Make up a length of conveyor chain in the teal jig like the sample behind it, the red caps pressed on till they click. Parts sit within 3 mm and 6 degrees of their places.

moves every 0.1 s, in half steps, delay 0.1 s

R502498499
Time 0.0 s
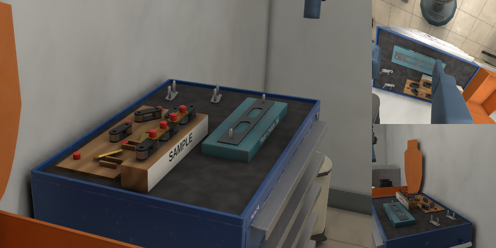C522 R567566555500600500468500405090e658485539

B503503500
B511511500
B522523500
B532533500
R494500494 B538541500
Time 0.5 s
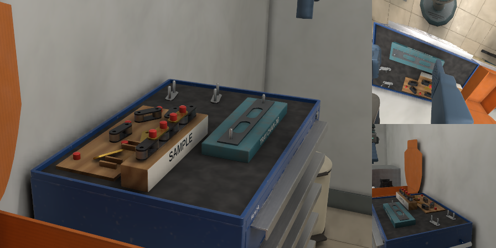C522 R557566551500600500468500405090e648485534

B542545500
B543545500
B540541500
B533534500
B523524500
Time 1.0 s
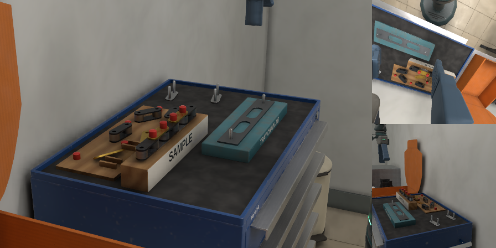C522 R529566536500600500468500405090e623485521

B512513500
hold
hold
hold
hold
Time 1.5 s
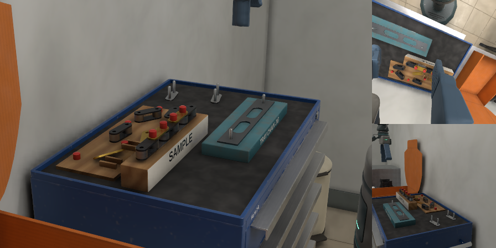C522 R528566535500600500468500405090e619485519

hold
hold
hold
R501498511500500500482
R500500528
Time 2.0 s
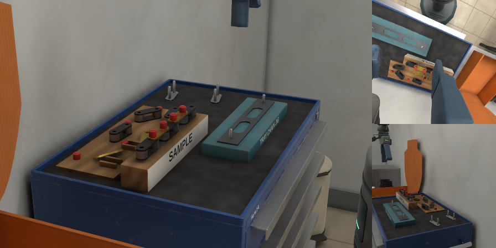C522 R527566536500600500468500405090e619485519

R498504565500498500500
R495512601500494500500
R494538632500494500500
R493566644501494502500
R493594648503494501500
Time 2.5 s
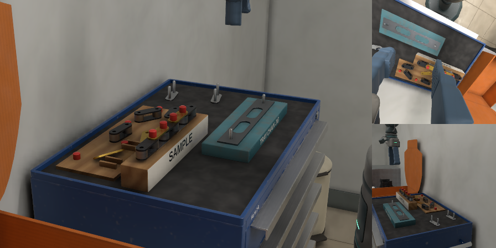C522 R525573561500600499472499404072e610487525

R493608648503492501500
R493618648503492501500
R493618648503494501500
R493618648503494501500
R493616646503494501500
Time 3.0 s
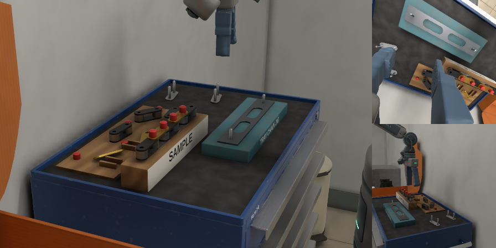C522 R523602598500600498478498403072e591497546

R494614641503494501500
R494606632504494500500
R496588608505494502500
R497566580
R498538545503498501500
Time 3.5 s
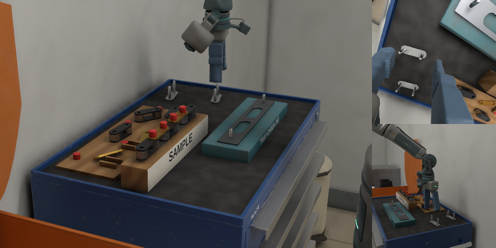C522 R521626628500600499482499402072e579514569

R498516522
R498504505
hold
R501498497
hold
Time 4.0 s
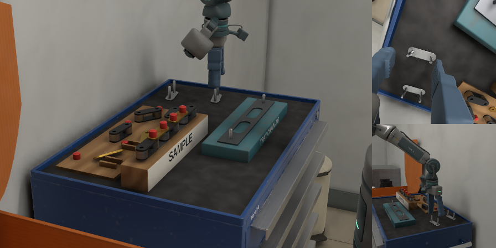C522 R521629631500600500483500402072e577517571

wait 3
R502494495
hold
hold
R503496496
hold
hold
R503502498
R503510498
